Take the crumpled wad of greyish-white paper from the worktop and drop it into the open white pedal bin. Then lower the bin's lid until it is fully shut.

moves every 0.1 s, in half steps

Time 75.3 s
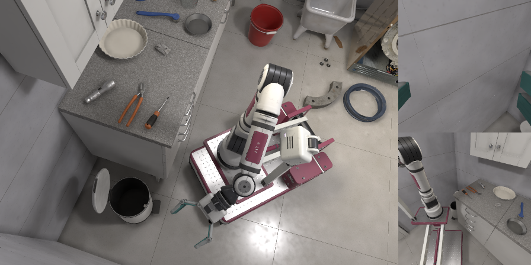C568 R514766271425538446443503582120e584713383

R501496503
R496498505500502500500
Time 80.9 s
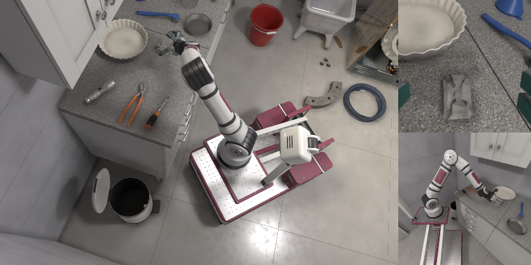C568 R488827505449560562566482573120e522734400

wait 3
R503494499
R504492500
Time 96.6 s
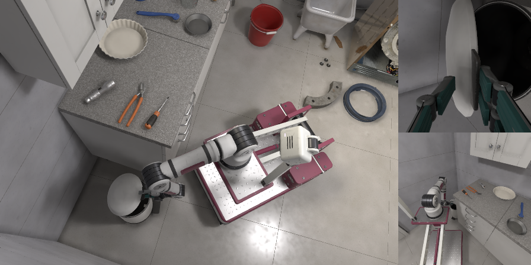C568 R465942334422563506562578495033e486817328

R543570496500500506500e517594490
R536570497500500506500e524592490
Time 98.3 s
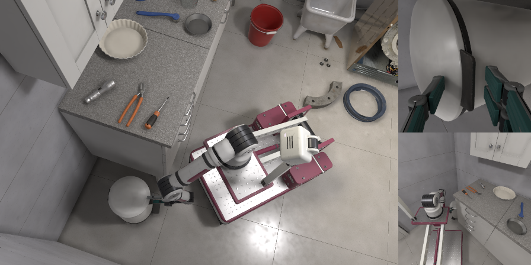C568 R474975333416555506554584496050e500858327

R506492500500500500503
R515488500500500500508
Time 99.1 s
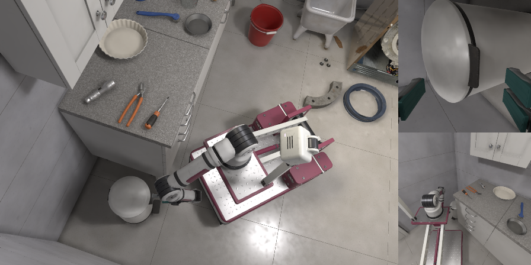C568 R484964333418557506557582496094e498850324

R511436500500500494500e472440499
R506440500500500494516
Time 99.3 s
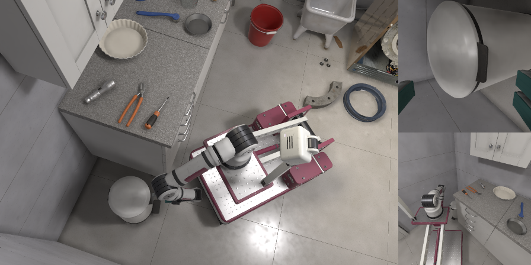C568 R486956332420560506560580496115e495844323

R502456501500502496500
R502472501500502496500
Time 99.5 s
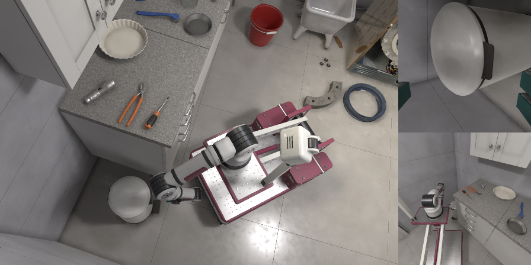C568 R486952332421561506561579495120e493838323

R502484501
hold
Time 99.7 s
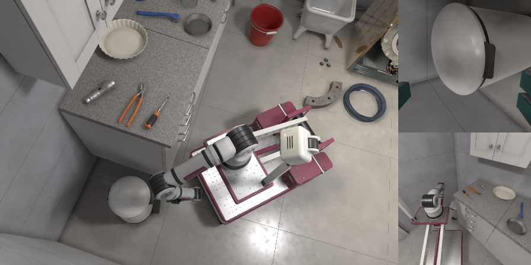C568 R486951332422562506562579495120e492836323

hold
hold
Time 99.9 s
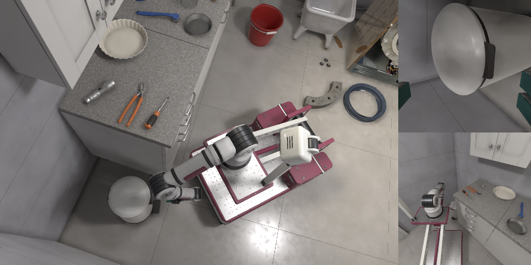C568 R486951332422562506562579495120e492836323

hold
hold
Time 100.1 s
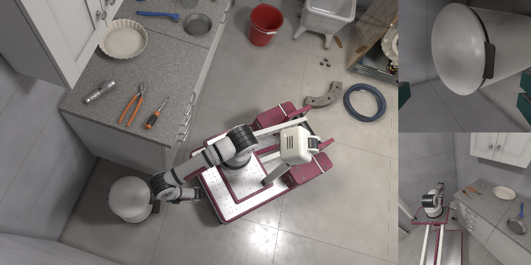C568 R486951332422562506562579495120e492836323

hold
hold
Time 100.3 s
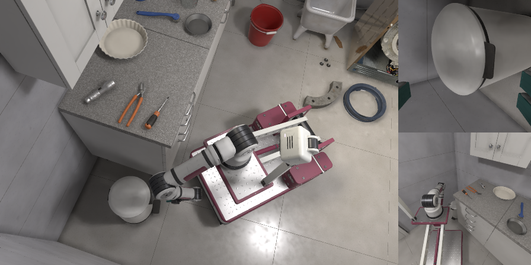C568 R486951332422562506562579495120e492836323

done
